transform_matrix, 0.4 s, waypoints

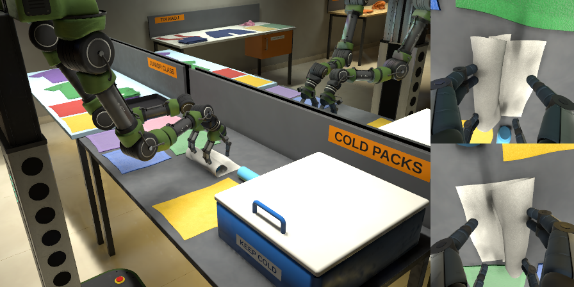R 618 -69 861, 0 0 -100, -100 -1 0, 84, tips 0 -52 145, 12 49 147, -12 50 147. L 623 61 862, 0 -1 -100, 100 1 0, 84, tips 0 52 145, 12 -50 147, -12 -50 147. Base. Camera -240 -1343 1644, 50 75 -42, 82 -57 -4
right matrix: 0.007 -1.000 -0.001 0.618 -1.000 -0.007 0.000 -0.069 0.000 0.001 -1.000 0.861; gripper: 0.084; thumb: 0.000 -0.052 0.145; index: 0.012 0.049 0.147; middle: -0.012 0.050 0.147
left matrix: -0.005 1.000 -0.002 0.623 1.000 0.005 -0.005 0.061 -0.005 -0.002 -1.000 0.862; gripper: 0.084; thumb: 0.000 0.052 0.145; index: 0.012 -0.050 0.147; middle: -0.012 -0.050 0.147
base: 0.000 0.000 0.000

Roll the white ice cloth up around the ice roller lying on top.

right matrix: 0.007 -1.000 0.000 0.619 -1.000 -0.007 0.000 -0.069 0.000 0.000 -1.000 0.860; index: 0.012 0.050 0.148
left matrix: -0.005 1.000 0.001 0.623 1.000 0.005 -0.004 0.061 -0.004 0.001 -1.000 0.860; middle: -0.012 -0.048 0.147
